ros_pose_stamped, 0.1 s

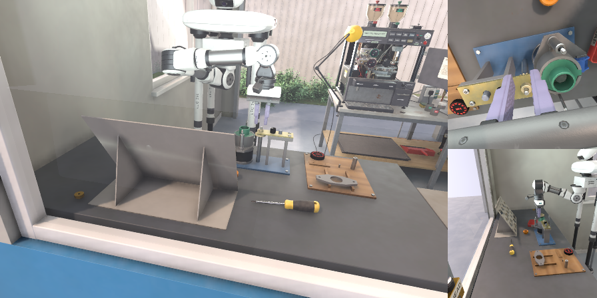R 637 241 195, 0 0 -100, 3 -100 0, 22. Base. Camera 1575 303 517, -89 -18 -43, -22 97 4
pose: {position: {x: 0.6370, y: 0.2411, z: 0.1948}, orientation: {x: -1.000, y: -0.017, z: -0.001, w: 0.000}}
gripper: {position: 0.0217}
base: {forward: 0.0000, left: 0.0000, turn_left: 0.000}

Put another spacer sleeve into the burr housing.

pose: {position: {x: 0.6206, y: 0.3061, z: 0.1846}, orientation: {x: -1.000, y: -0.017, z: -0.001, w: 0.001}}
gripper: {position: 0.0277}
